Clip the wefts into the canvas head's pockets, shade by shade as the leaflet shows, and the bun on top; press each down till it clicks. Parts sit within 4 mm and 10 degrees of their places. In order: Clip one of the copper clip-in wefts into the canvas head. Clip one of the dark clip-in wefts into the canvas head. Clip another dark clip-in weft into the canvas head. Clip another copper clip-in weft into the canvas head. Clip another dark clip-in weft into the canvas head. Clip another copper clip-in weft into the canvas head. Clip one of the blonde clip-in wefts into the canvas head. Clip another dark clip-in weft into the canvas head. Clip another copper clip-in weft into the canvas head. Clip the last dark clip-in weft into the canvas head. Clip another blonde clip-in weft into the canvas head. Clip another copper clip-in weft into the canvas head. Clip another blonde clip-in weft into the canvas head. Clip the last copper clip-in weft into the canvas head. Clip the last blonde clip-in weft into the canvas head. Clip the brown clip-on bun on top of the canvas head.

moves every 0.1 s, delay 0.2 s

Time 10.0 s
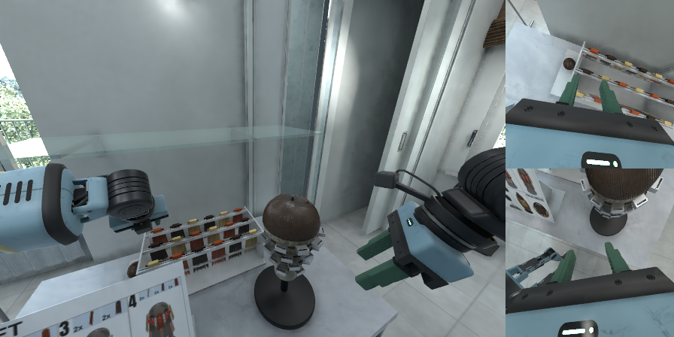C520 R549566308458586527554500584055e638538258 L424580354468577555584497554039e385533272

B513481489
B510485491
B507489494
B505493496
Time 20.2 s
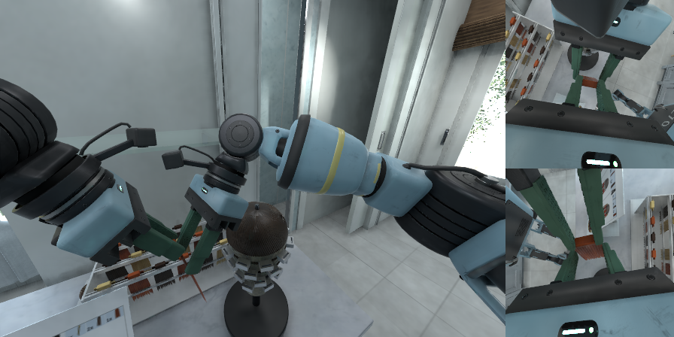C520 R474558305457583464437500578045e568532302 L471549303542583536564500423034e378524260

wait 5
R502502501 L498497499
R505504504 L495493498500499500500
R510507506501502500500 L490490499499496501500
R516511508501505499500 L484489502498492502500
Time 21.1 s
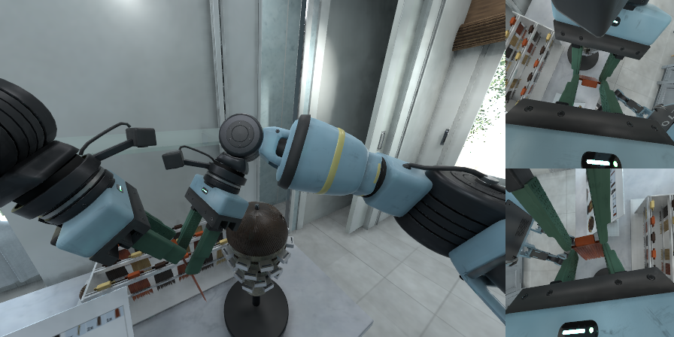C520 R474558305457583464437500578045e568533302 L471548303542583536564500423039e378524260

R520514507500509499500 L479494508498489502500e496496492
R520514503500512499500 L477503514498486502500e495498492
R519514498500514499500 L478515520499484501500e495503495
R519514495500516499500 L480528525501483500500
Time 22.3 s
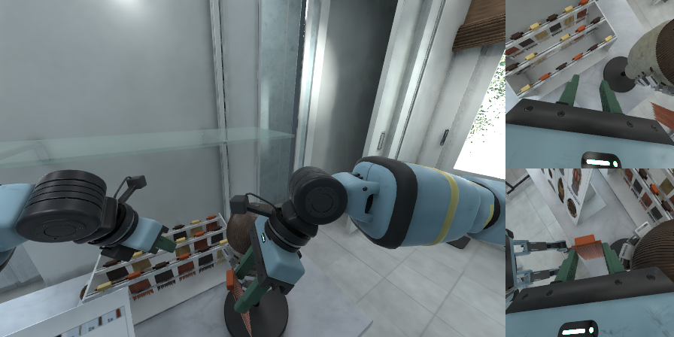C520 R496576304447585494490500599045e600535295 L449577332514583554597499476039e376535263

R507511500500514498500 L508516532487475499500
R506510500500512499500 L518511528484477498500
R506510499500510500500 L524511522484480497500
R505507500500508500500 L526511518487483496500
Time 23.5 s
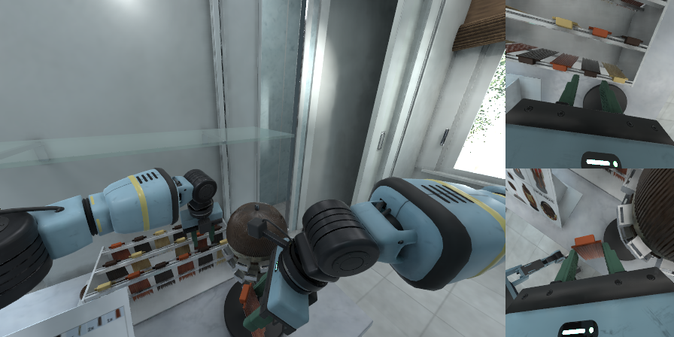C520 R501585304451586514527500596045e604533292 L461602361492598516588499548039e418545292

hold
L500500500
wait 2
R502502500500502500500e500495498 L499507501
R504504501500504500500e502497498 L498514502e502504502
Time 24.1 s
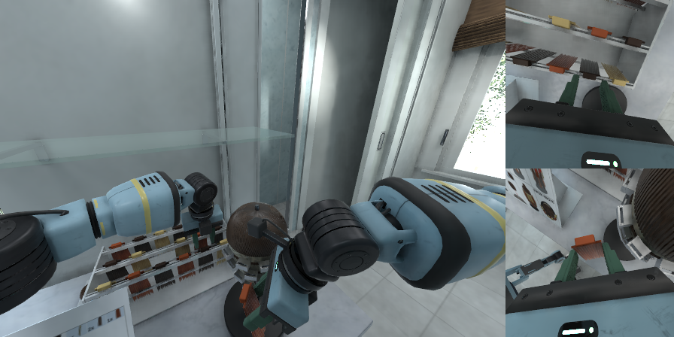C520 R501585304451586514527500596045e604533292 L461604362492598516588499548039e418546292

R507508502500507500500 L499515502
R510512503500511500500 L500510502
R513516504500515501500 L499508501
R515518505501517501500 L499505501
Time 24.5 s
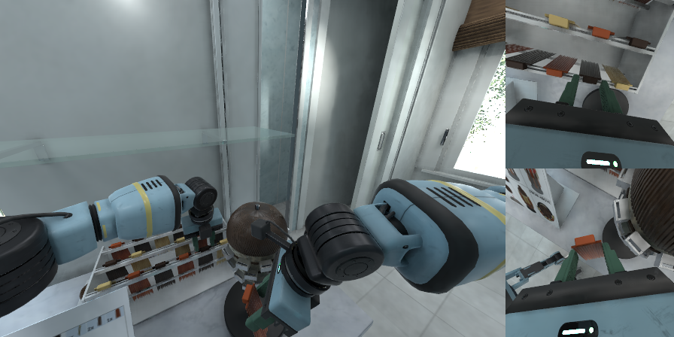C520 R504588304452586517535500594045e606533291 L460608363492598516588499548039e419548292

R515520505501518501500
R515519506501518502500 L500501500500499500476
R514518508502518502500e505511500
R513518510502518502500e502509501
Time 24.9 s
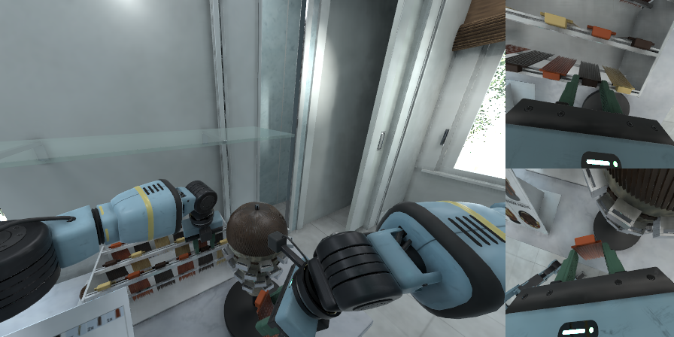C520 R510596307457585530558500582045e609537290 L460610363492598516588499548039e419549293

R510517511502516502500
R508516512502515502500
R506513514503514502500
R504512515503512502500
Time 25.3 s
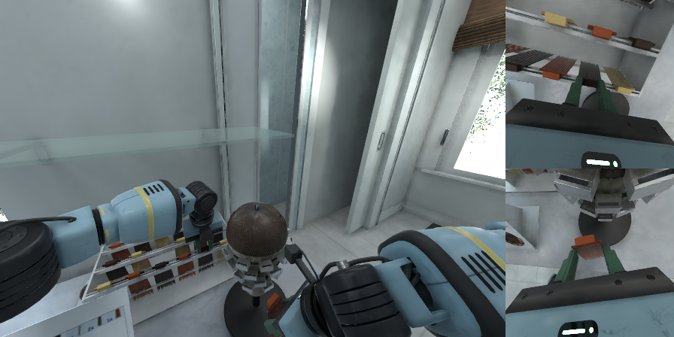C520 R514603310463583541575501567045e610541290 L460610363492598516587499549027e419549293

R501509515502509501500
R499506514501507501500
R498504511501504501500
R498502507501502500500
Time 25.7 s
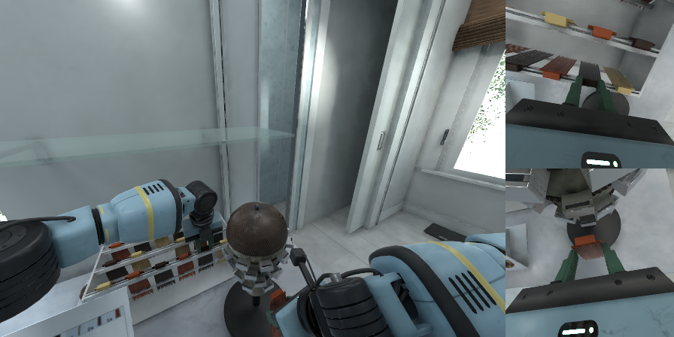C520 R516608318469580551586501551045e607547293 L460610363492598516587499549027e419549293

R499501503501501500500
hold
R500500500
hold
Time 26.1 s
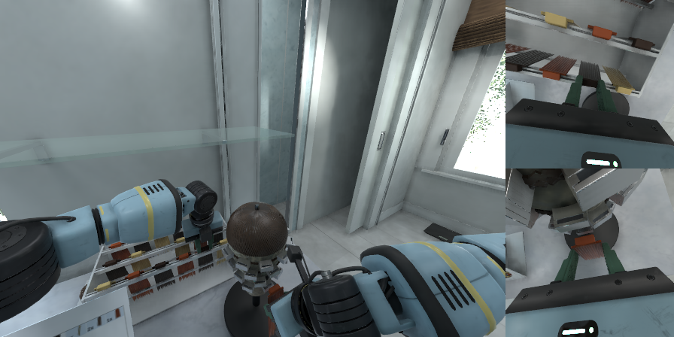C520 R516609320470580553588501548045e606548293 L460610363492598516587499549027e419549293

hold
R499500502
R497500504
R497500505
R497500505
R498500505
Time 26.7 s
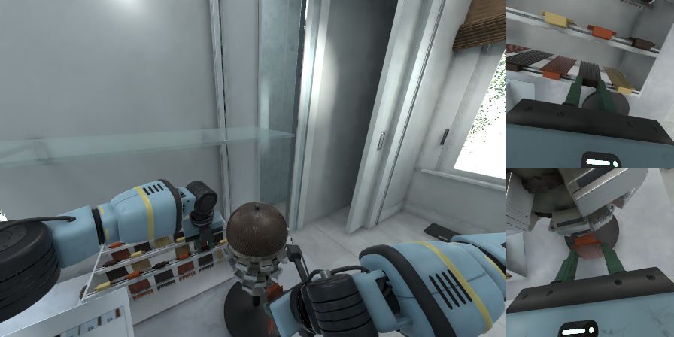C520 R515609321470580553588501548045e605548294 L460610363492598516587499549027e419549293

R498500505e498497501
R497500504e496496502
R497500504
hold
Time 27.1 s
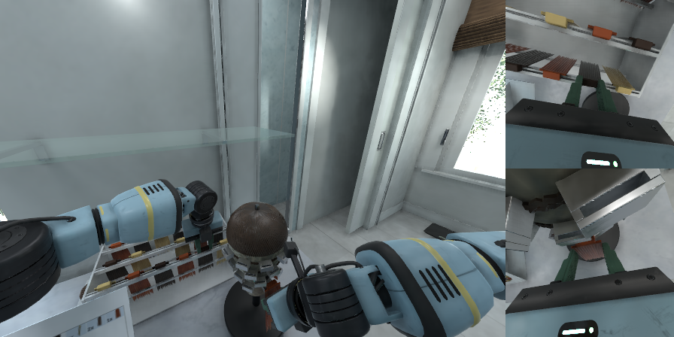C520 R514609324470579553588501548045e604547295 L460610363492598516587499549027e419549293

R499499503
R499501502
R500502500
R500502499
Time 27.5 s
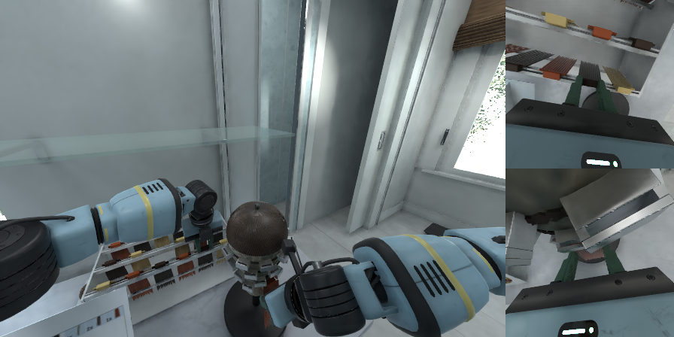C520 R513608324470579553588501548045e604546295 L460610363492598516587499549027e419549292

R500502500
R500503500
R500503500
R500503500
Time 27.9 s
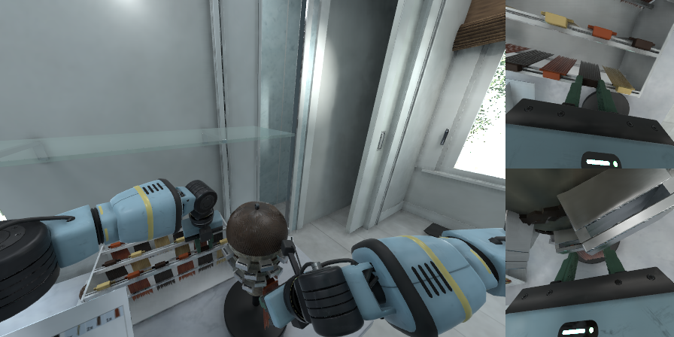C520 R513609325470579553588501548045e603547295 L460610363492598516587499549027e419549292

R500504500
R500505500
R501506499
R500500500
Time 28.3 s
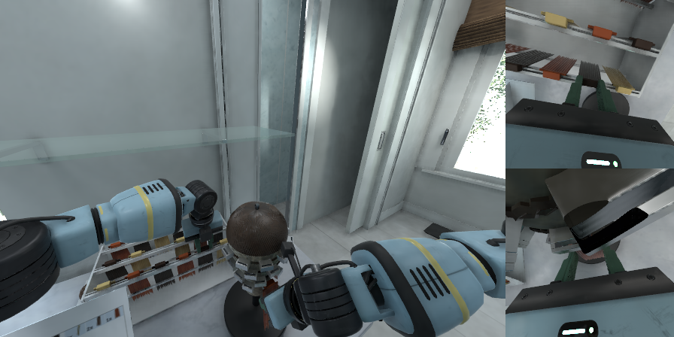C520 R513610325470579553588501548045e604548295 L460610363492598516587499549027e419549292

hold
hold
hold
hold
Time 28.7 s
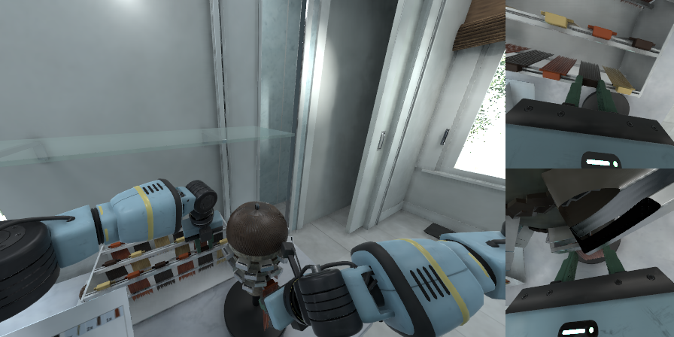C520 R513611325470579553588501548045e604548295 L460610363492598516587499549027e419549292

hold
R501499500500500500514
R501499500500500500506
hold
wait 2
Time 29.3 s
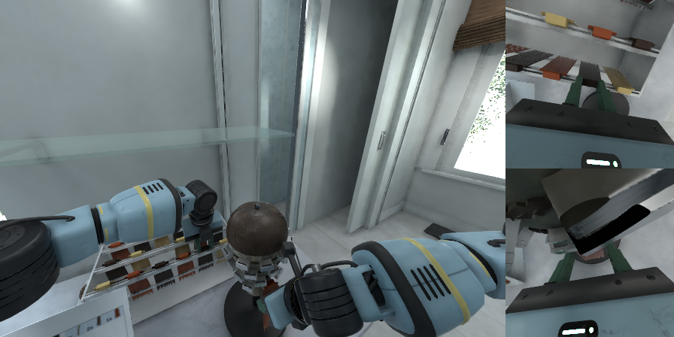C520 R513610325470579553588501548053e604548295 L460610363492598516587499549027e419549292

hold
R501500498 L500497500
R503499493 L500492500
R506495486499498499500 L499484500501501500500
R508489480498495499500 L497476500502502501500
R507482477497491498500 L495469498505505503500
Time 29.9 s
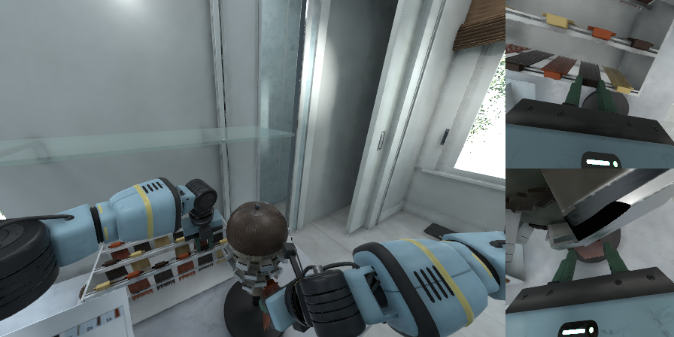C520 R514610323470579553588501548051e605548294 L460608363492598516587499549027e419548292

R502474477496487497500 L492464495508508504500
R495467479495481496503e505470491 L490462491509511504500e473476488
R488462482494476495500e499466492 L489465485509514503500e469477485
R482458485494474494500 L490468480509516503500
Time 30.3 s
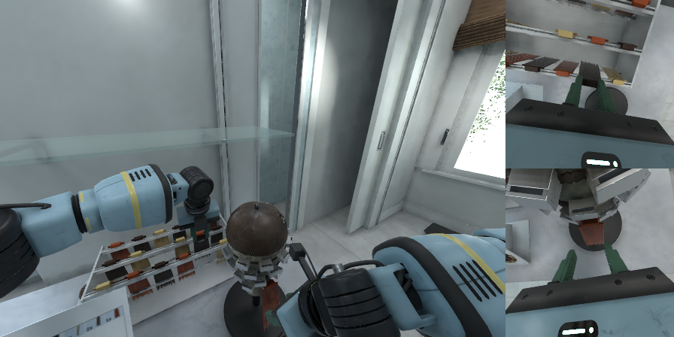C520 R516603314466582546581501559051e610542291 L458595362490596524591499542027e413541290

R479458487496473494500 L491472474508517502500
R477457489497473496500 L493471469506518501500
R477461490498474498500 L495474462503518500500e469488476
R479464493499476500500 L498474459501518500500e471489475
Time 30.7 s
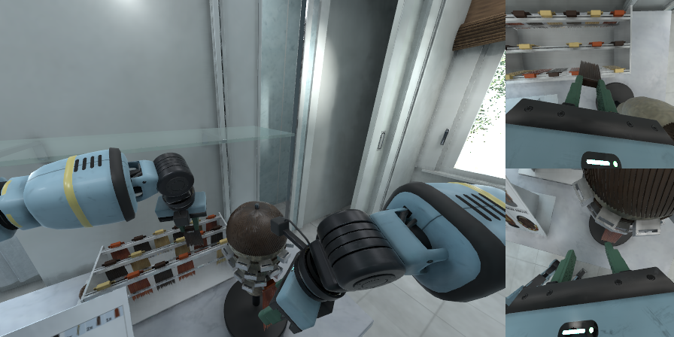C520 R509585307460588525553500585054e607529289 L454581353493591540598499520027e399533282

R481468496500478501500 L499473458499519500500e474490475
R485471500501480503500 L501471459497519500500
R488473503501482504500 L503469461497519500500
R490474506500483504500 L506468465498519501500
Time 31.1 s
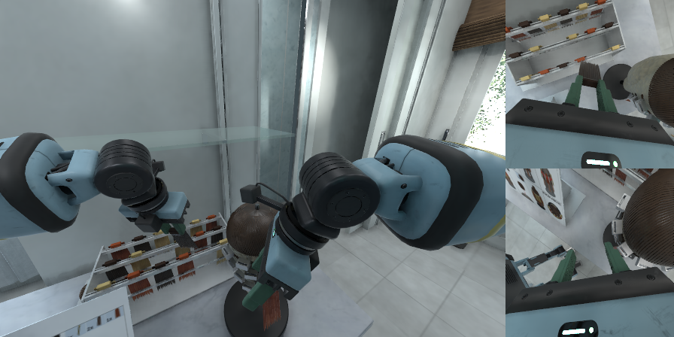C520 R500569304455589508519501598054e601525291 L452569336504590543600499492027e386528271

R491474509500482504500e489502506 L509468469498519501500
R490473511500480504500e485501507 L513469473499519500500
R488472512500478503500 L516472475499519499500
R485474511499477502500 L516477477499519499500
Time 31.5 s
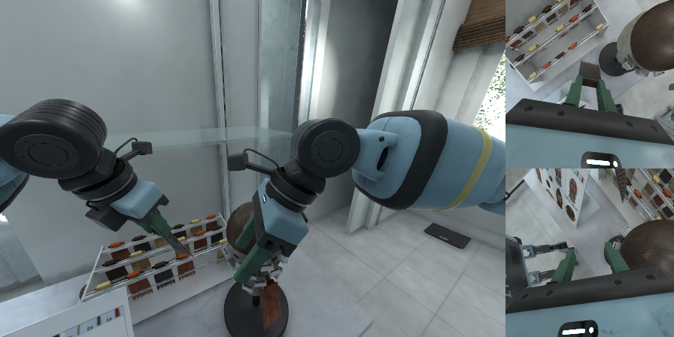C520 R496557306449586495492501600054e597526294 L455556320515591539593500464027e381524264

R482479508499477501500 L517484479499518500500
R480487505500479501500 L518491481499516500500e505494502
R479494502500482501500 L518497483499514501500
R480501498500486501500 L516503487499512501500
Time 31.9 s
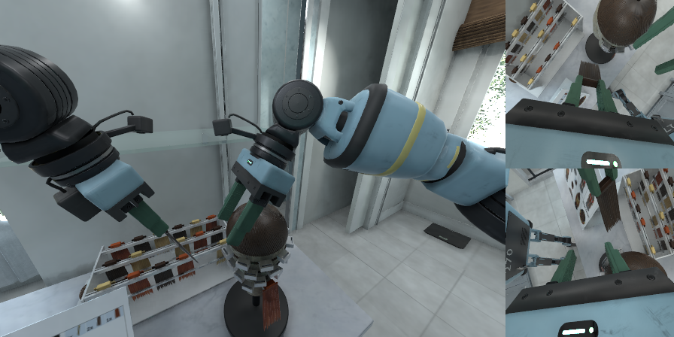C520 R489545310452584475455501589054e580527299 L463545309526591532578500437027e382521264

R482508496500490500500 L514508491499510501500
R486510496500493500500e486501501 L511510494499507501500
R491508496e494500500 L507509497499504500500
R496505497e498503501 L504506499
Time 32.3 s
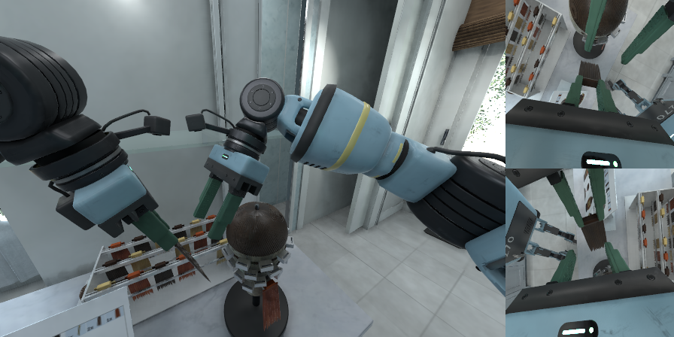C520 R481546310457584466439501579054e570528301 L469546304529592527567500426027e384521266

Re500503501
hold
hold
hold
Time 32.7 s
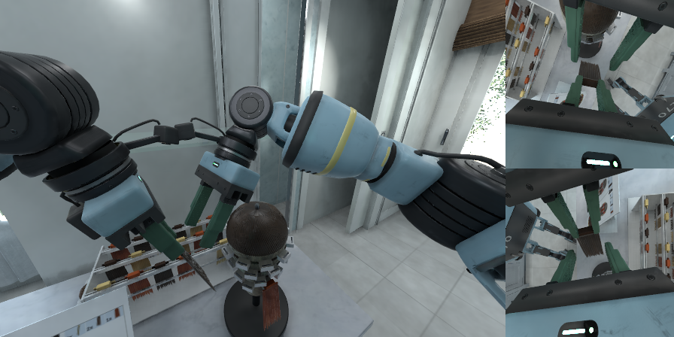C520 R479548309458584465437501578054e568529301 L471549303530592525564500423027e385522267

hold
R497506498
R495511496500499500500
R494514495
R494513495
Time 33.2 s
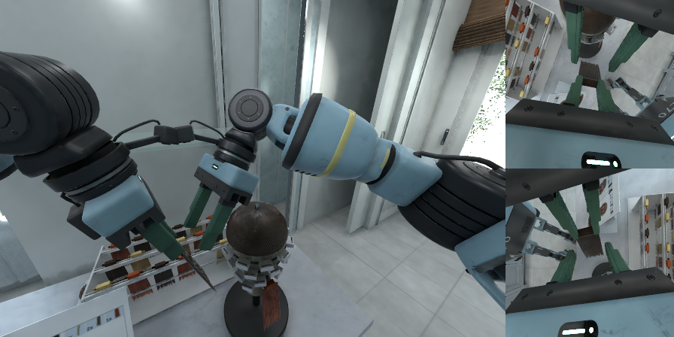C520 R478551308458584465437501577054e568530301 L471549303530592525564500424027e385522267

R494511495
R495509496
R497507497
R498505498
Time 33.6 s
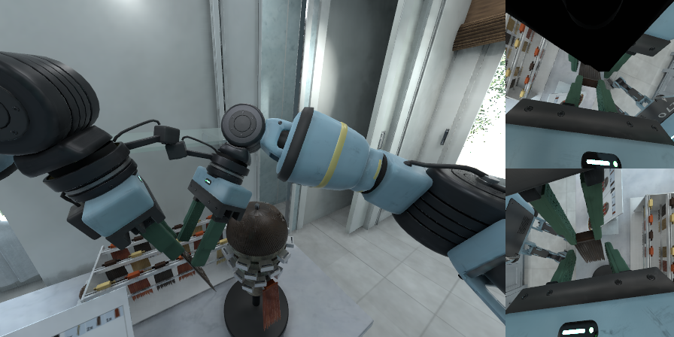C520 R475555306458584465437501577054e567533302 L471549303530592525564500424027e385522267

hold
hold
R500500500500500500479
hold
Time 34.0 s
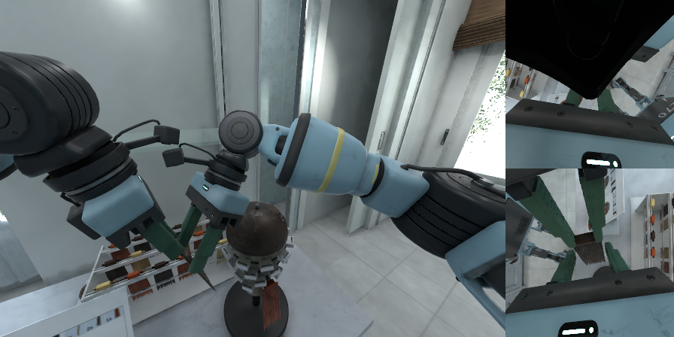C520 R475557305458584465437501577054e567533302 L471549303530592525564500424027e385522267

hold
hold
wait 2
L500500500500500500514
L500500500500500500512
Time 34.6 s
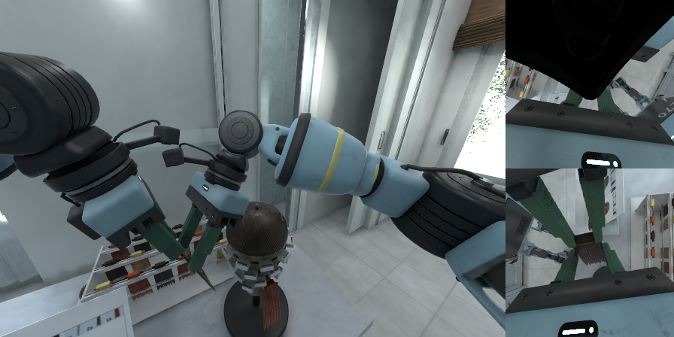C520 R475557305458584465437501577046e567533302 L471549303530592525564500423027e385522267

hold
hold
R502500501 L499497499
R506502504e506497499 L497492498
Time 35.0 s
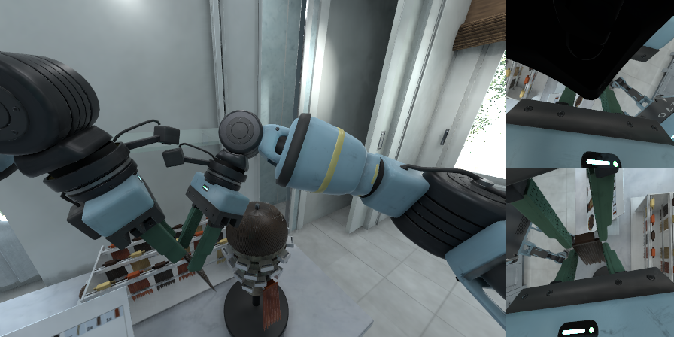C520 R475557305458584465436501577046e567533302 L471549303530592525564499423039e385522267

R514506507500501500500e516502499 L493489501500498500500
R524511507499503501500e526509500 L487487505501494500500
R533517502499506501500e539513498 L482491512501490499500
R537520494499510501500e549511494 L479497519501487499500
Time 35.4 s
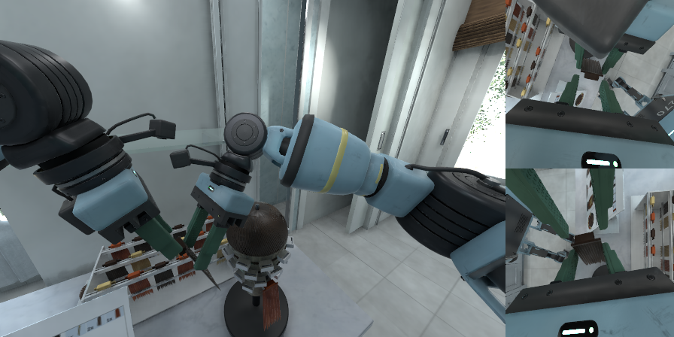C520 R478558307458584465437500578046e570534302 L469546303530592525565499424039e385521266

R537523488500514500500 L478508525502486499500
R534524487501517498500 L480517531504485498500e491510496
R532526490501517497500 L484527535504486497500e492512498
R531528495500517498500 L487534538506487496500
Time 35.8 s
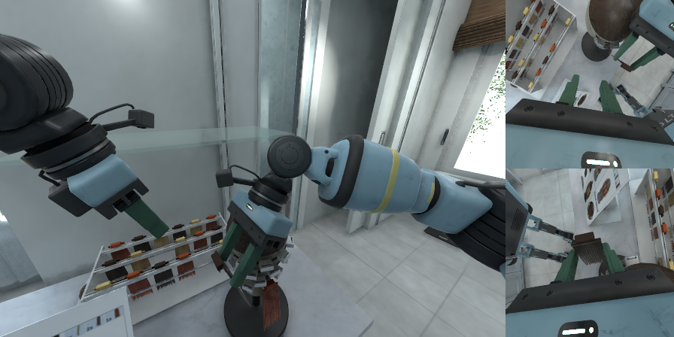C520 R493567305452583472449500586046e590538299 L460545311526591532578500437039e381522263

R534531502500517499500 L490538540507488496500
R536532509500516501500 L492538539508489496500
R538532517499514504500 L492539540509487496500
R537530523499511506500e534521474 L492537541508486497500
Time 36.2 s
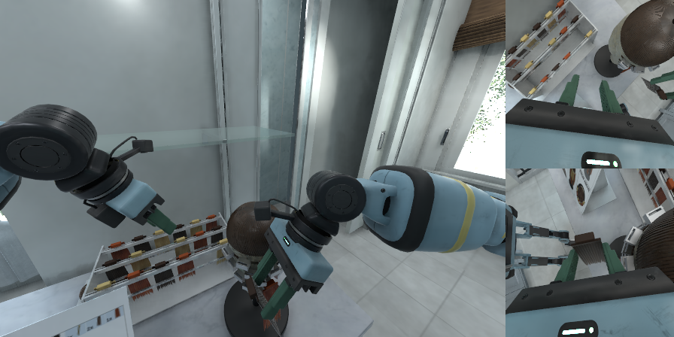C520 R507579303449585486474500596046e608542292 L455559327524587544589499453039e378529264

R536528529499509508500e531519473 L493534543507485498500
R535525533499508509500 L495530544505483499500
R531524535500509508500 L500526542502482500500
R523523536500510507500 L504522538499481500500
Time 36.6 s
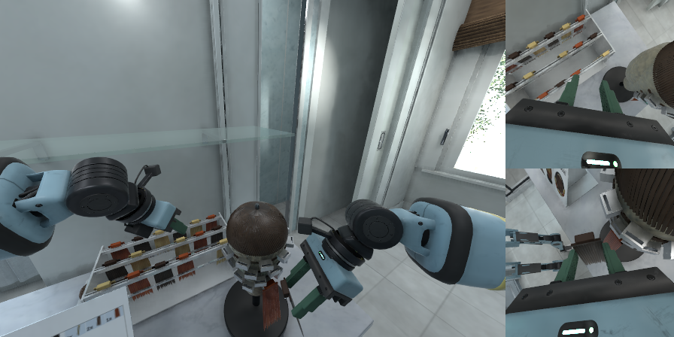C520 R525594314438578495493501600046e626554278 L450576347515580558597499476039e382539271

R512522534500510505500 L508517534497481500500e536500527
R501520531501510504500 L512514530496482500500
R492517525501509502500 L517512526495482500500
R487512518500507501500e488503512 L520512524495482499500
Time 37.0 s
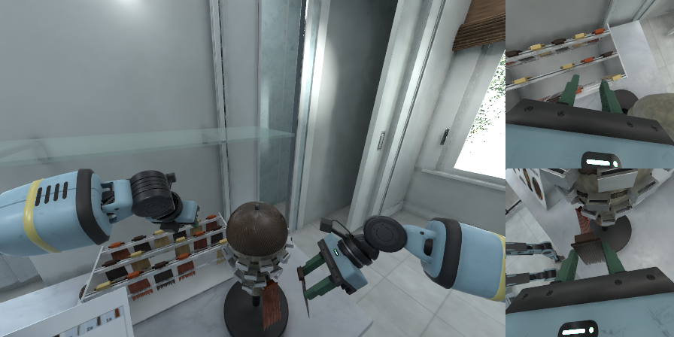C520 R533602328431572503505501600046e628559275 L451585362501581559600499500039e393540280

R486507512500504501500e490500510 L522513523495482499500
R489503506 L523515522496483499500
R494502502 L522518521497484500500
L518520521499486500500
